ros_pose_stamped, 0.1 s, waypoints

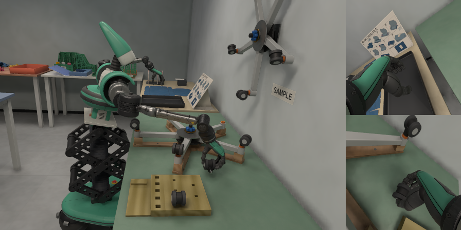R 420 -670 54, -18 16 -97, 96 -17 -21, 42, tips 16 18 124, 21 75 125, 4 75 125, -13 73 122, -28 71 110. L 479 400 206, 0 -1 -100, -100 9 0, 54, tips 15 -12 124, 21 -81 125, 4 -82 126, -12 -82 121, -27 -84 110. Base. Camera -95 -1515 590, 34 89 -31, 94 -34 6
right_pose: {position: {x: 0.4198, y: -0.6701, z: 0.0539}, orientation: {x: -0.765, y: -0.632, z: 0.017, w: 0.122}}
right_gripper: {position: 0.0419}
right_thumb: {thumb_x: 0.0155, thumb_y: 0.0178, thumb_z: 0.1242}
right_index: {index_x: 0.0210, index_y: 0.0749, index_z: 0.1252}
right_middle: {middle_x: 0.0044, middle_y: 0.0746, middle_z: 0.1251}
right_ring: {ring_x: -0.0128, ring_y: 0.0730, ring_z: 0.1217}
right_little: {little_x: -0.0279, little_y: 0.0707, little_z: 0.1096}
left_pose: {position: {x: 0.4792, y: 0.3997, z: 0.2063}, orientation: {x: 0.673, y: -0.740, z: 0.002, w: 0.003}}
left_gripper: {position: 0.0541}
left_thumb: {thumb_x: 0.0147, thumb_y: -0.0124, thumb_z: 0.1240}
left_index: {index_x: 0.0213, index_y: -0.0815, index_z: 0.1252}
left_middle: {middle_x: 0.0044, middle_y: -0.0816, middle_z: 0.1255}
left_ring: {ring_x: -0.0123, ring_y: -0.0820, ring_z: 0.1214}
left_little: {little_x: -0.0273, little_y: -0.0836, little_z: 0.1096}
base: {forward: 0.0000, left: 0.0000, turn_left: 0.000}

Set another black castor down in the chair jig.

right_pose: {position: {x: 0.4282, y: -0.6728, z: 0.0506}, orientation: {x: -0.784, y: -0.609, z: 0.016, w: 0.120}}
right_gripper: {position: 0.0274}
right_thumb: {thumb_x: 0.0149, thumb_y: 0.0398, thumb_z: 0.1201}
right_index: {index_x: 0.0210, index_y: 0.0633, index_z: 0.1233}
right_middle: {middle_x: 0.0047, middle_y: 0.0669, middle_z: 0.1232}
right_ring: {ring_x: -0.0128, ring_y: 0.0697, ring_z: 0.1212}
right_little: {little_x: -0.0278, little_y: 0.0706, little_z: 0.1096}
left_pose: {position: {x: 0.4790, y: 0.4000, z: 0.2056}, orientation: {x: 0.673, y: -0.740, z: 0.002, w: 0.003}}
left_gripper: {position: 0.0548}
left_thumb: {thumb_x: 0.0150, thumb_y: -0.0121, thumb_z: 0.1239}
left_index: {index_x: 0.0214, index_y: -0.0821, index_z: 0.1253}
left_middle: {middle_x: 0.0046, middle_y: -0.0821, middle_z: 0.1253}
left_ring: {ring_x: -0.0124, ring_y: -0.0822, ring_z: 0.1214}
left_little: {little_x: -0.0281, little_y: -0.0839, little_z: 0.1095}
base: {forward: -0.0001, left: 0.0002, turn_left: 0.000}
